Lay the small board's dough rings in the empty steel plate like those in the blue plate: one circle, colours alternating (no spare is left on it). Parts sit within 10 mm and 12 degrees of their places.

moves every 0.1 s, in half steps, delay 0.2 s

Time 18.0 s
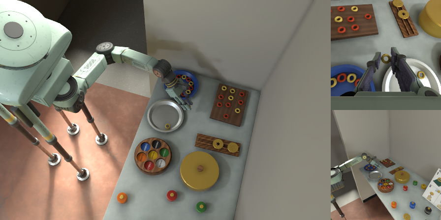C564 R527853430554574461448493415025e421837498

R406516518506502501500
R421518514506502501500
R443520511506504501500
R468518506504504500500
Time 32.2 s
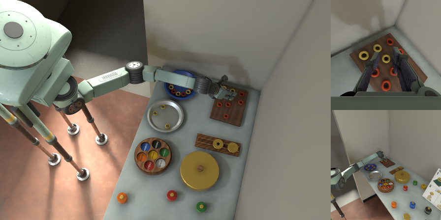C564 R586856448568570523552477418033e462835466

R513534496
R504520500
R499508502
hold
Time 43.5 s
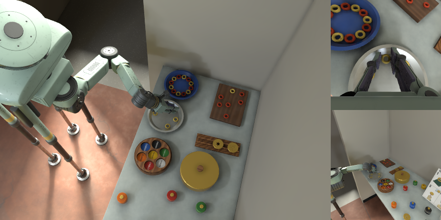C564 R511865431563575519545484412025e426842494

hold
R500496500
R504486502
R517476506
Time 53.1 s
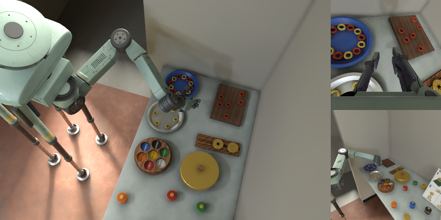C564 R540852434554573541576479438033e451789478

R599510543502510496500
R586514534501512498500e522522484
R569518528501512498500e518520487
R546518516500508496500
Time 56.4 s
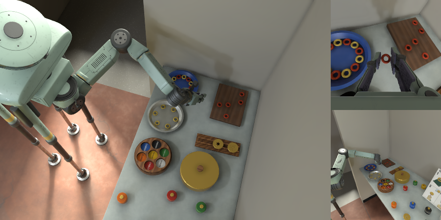C564 R543853441552573543573487433025e451788478

R399502478504490509500e490514515
R399506478504492509500e493510510
R400508477504492509500
R397510477504490509500
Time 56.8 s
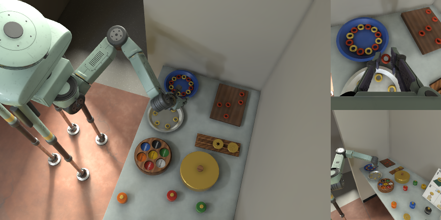C564 R521853436545575548578493437025e447787481

R403514478504490511500e502478487
R413516481504492511500
R431518486504492509500
R456520489503492508500
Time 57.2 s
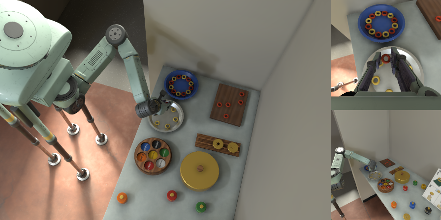C564 R500855432538576553581500442025e446785481

R479518494502494505500
R492510498
R498502499
hold
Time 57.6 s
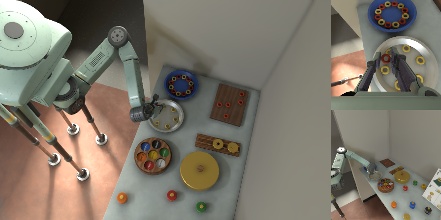C564 R492859430533576556584504445025e448785479

hold
hold
R500516500
R500530500
R500528500
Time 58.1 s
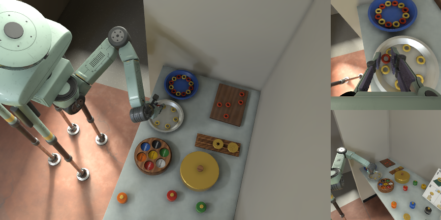C564 R492859430532576556584504445025e449785479

R500518500
R499508502
hold
hold
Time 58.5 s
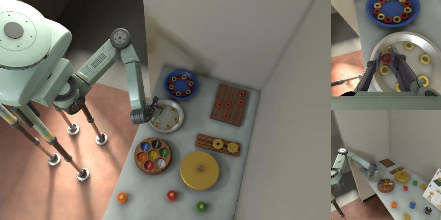C564 R492864430532576556584505445025e450788478

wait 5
R500500500502500501508
hold
hold
hold
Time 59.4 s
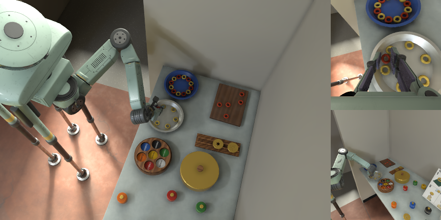C564 R492864430532576556584505445025e450788478

R503496499
R504486500498502499500
R519474503496508498500
R539464506496516496500
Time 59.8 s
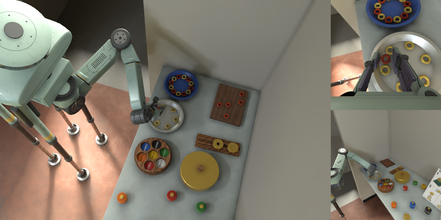C564 R492864430532576556584505445033e451788478

R568462507495522493500
R591464510493524492500
R604472512493524492500
R610480513493526492500
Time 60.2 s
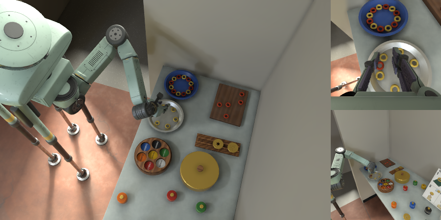C564 R500857431540577550578501437033e445784481

R613486512493528492500
R613490512493528492500
R613492512493526492500
R613498512492526489500
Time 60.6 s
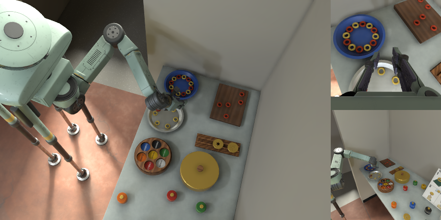C564 R523852434551577538565494424033e443786484

R615502511492528489500
R614506510492528489500e517534497
R605510510493526492500
R597514508493526492500
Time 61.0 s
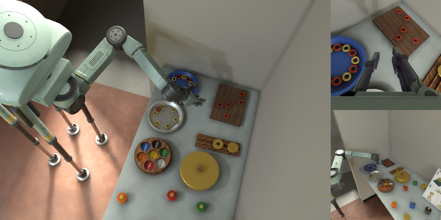C564 R547852436562575523549487414033e445793485

R576520505493524492500
R550520503493520492500
R527516500496514494500
hold
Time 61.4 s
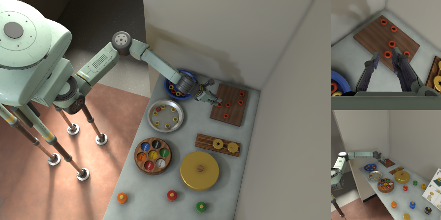C564 R567854438568573508532480407033e450800483

R503504499499502497500
hold
hold
R506518496
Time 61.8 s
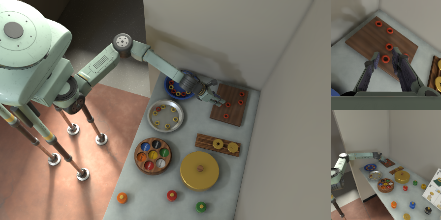C564 R571856438570571502525478406033e450803483

R513534493
R510534494
R504522497
hold
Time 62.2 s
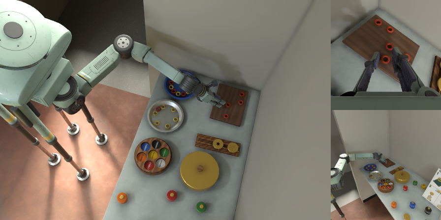C564 R572860438571571502525477406033e451805482

hold
hold
R500500500500500500492
hold
hold
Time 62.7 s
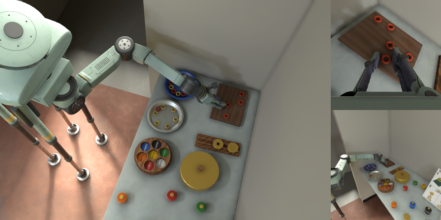C564 R572862438571571502525477406033e452807482

hold
R498496499
R494486499
R479474498501498503500
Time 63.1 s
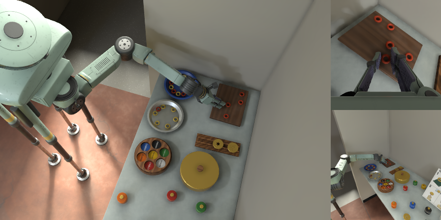C564 R572862437571571502525477406025e452807482

R456466498504496504500
R430466496506494505500e467458521
R408472496506492505500e458456526
R394482496506492505500e450458529
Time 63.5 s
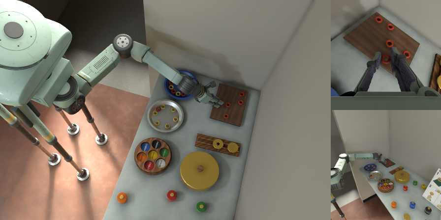C564 R567858437570572504527479406025e449803484

R388490495506492505500e448462528
R389496493506490505500
R387500493508490506500
R386504494508492506500
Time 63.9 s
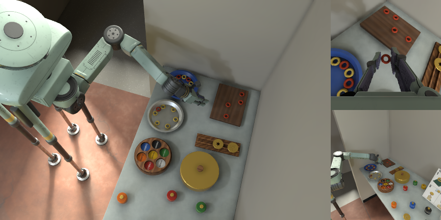C564 R546853436567573511533484407025e439795490

R388510495506492505500
R395514494505492507500e470478507
R404520494507492508500e481480502
R426524496506492505500e492486498
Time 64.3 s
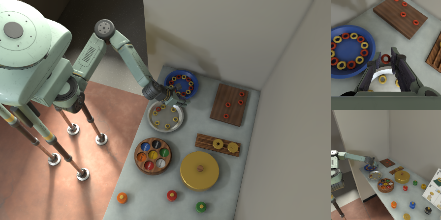C564 R522854435564575519539490408025e429790494

R452524498504492504500e504496496
R476518499504494504500e511500496
R492510498
hold
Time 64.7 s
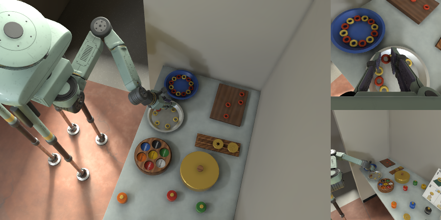C564 R506858434560576525544495410025e427787494

hold
hold
R500516500
R499528502
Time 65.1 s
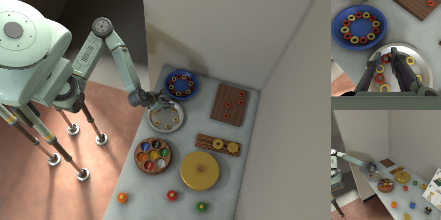C564 R505859434559576527545497411025e428787494

R499528502
R500518500
hold
R500502500
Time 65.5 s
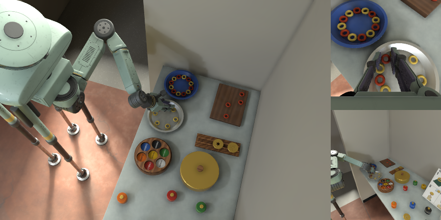C564 R505864434559576527545497411025e429790494

hold
hold
hold
R500500500500500500508
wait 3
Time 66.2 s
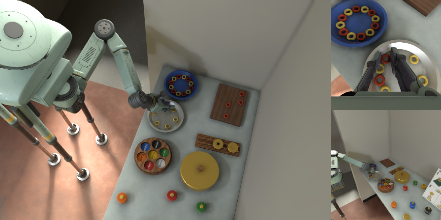C564 R505865434559576527545497411025e430791494

R502496501
R504486500
R518474500498502499500
R539462502496502498500
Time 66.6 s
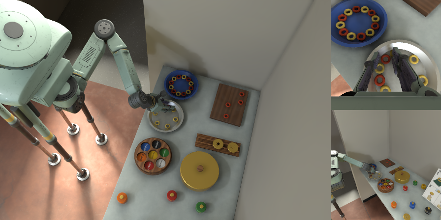C564 R505864434559576527545497411033e430790494

R564462506496502496500
R589464506494504495500
R602472507494504495500e527500487
R606478507494504495500
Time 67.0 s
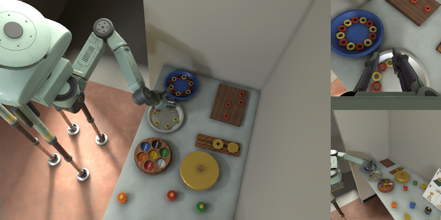C564 R513857434560576525544494410033e430789493

R609484506494504495500
R609490506494504495500
R609494506495504493500
R607496505495504493500
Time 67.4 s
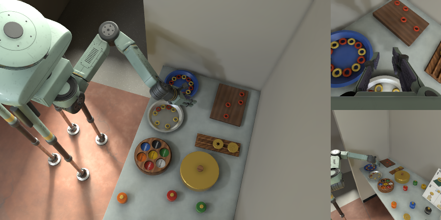C564 R535853436563575520541489410033e437790490

R607500505495504493500
R607504505495504493500
R600510506496504494500e548526462
R592516504496504494500e544526462
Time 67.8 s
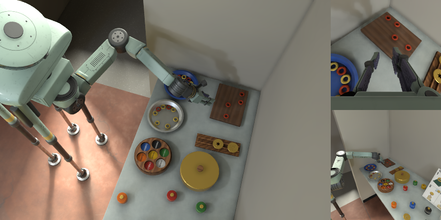C564 R559851437566573515539483409033e448796484

R572518503495504493500
R549520500
R527516500497502496500
hold
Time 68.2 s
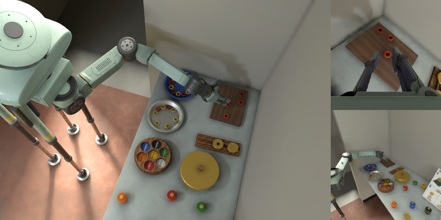C564 R578854438569571510535479409033e457802476

hold
hold
hold
R508518497
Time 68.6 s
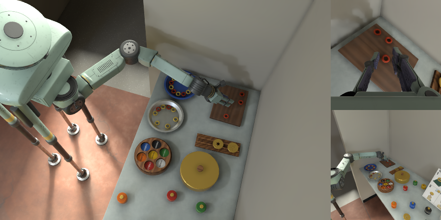C564 R581856438570571509534477409033e459804475

R516534495
R513534496
R504520497
R500508500
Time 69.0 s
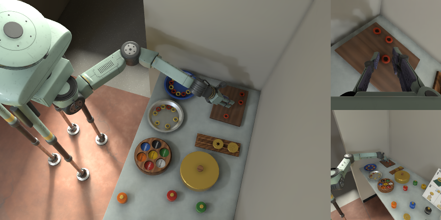C564 R583860437570571509534477409033e460807473

R500502500
hold
hold
R500500500500500500492
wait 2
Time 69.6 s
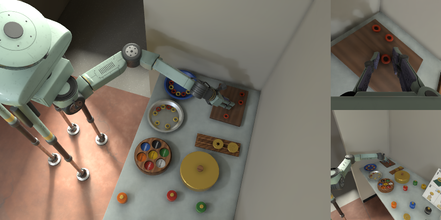C564 R584862437570570509534477409033e461808473

hold
R498494499
R495486497
R480476495498502499500
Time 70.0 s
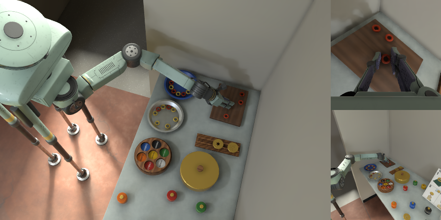C564 R584862437570570509534477409026e461808473

R457468487
R433468477498502499500
R412474469496502500500
R401482466496502500500
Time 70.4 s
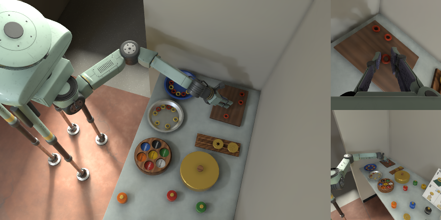C564 R579858436571570508533476409025e458805476

R397488464496502500500e452476538
R394494462
R395498463497502501500
R395502463496504500500
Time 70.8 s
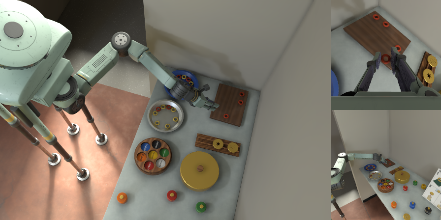C564 R559853429572569505532474409025e447800485

R393504464
R397508464497502501500e468496520
R397512464495502502500e469498518
R401514466
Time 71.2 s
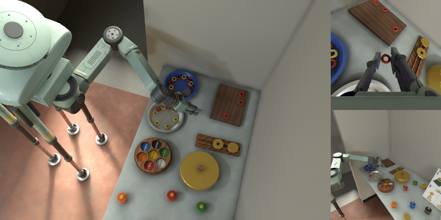C564 R536853421572569502530471409025e438799492

R412518469497502501500
R432522475497504501500
R455524482496502500500
R475518492
